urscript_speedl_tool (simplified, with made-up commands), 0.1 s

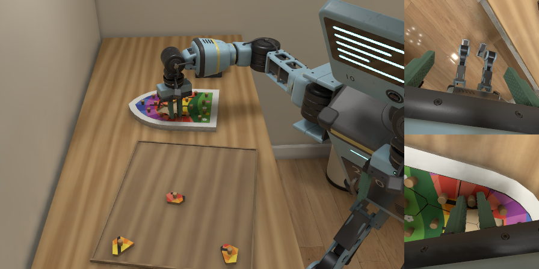R -99 877 1294, 0 100 0, -91 0 -41, 18. L 353 626 592, 0 100 0, -66 0 76, 110. Base. Camera 915, 0 60 80, 100 1 0

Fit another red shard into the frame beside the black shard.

right: speedl(in_tool([0.000, 0.000, 0.000, 0.00, 0.00, 0.03]), a=5)
right: rq_move(192)
left: speedl(in_tool([0.000, 0.000, 0.000, 0.00, 0.00, 0.00]), a=5)
left: rq_move(0)
set_base([0.000, 0.000, 0.00])
